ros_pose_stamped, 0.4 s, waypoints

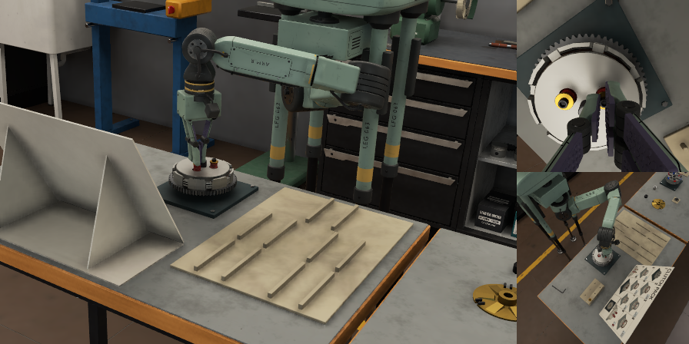R 648 -51 96, 0 0 -100, 84 -54 0, 5. Base. Camera 1826 771 655, -80 -45 -38, -51 86 5
pose: {position: {x: 0.6480, y: -0.0513, z: 0.0965}, orientation: {x: -0.876, y: -0.482, z: -0.001, w: 0.002}}
gripper: {position: 0.0047}
base: {forward: 0.0000, left: 0.0000, turn_left: 0.000}

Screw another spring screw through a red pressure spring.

pose: {position: {x: 0.6496, y: -0.0508, z: 0.0964}, orientation: {x: -1.000, y: -0.005, z: -0.001, w: 0.001}}
gripper: {position: 0.0000}
